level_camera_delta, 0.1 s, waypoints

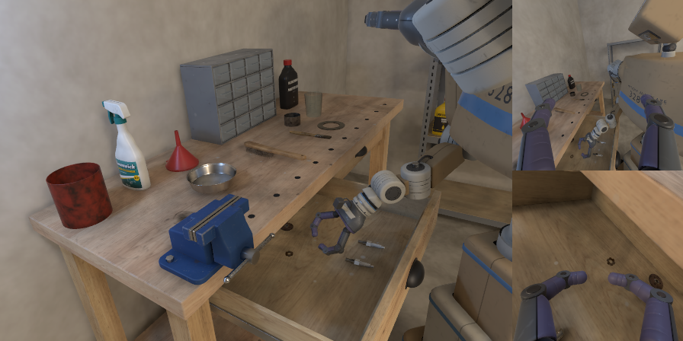R 110 596 770, -78 63 -5, -26 -25 93, 28, tips 0 -22 130, 0 22 130. L 214 42 465, 30 7 95, 95 9 -30, 126, tips 0 75 146, 0 -74 147. Camera 656, -4 43 90, 100 8 0

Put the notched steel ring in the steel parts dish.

R474503513485523498501t500500499i500500500 L500500500500500500500
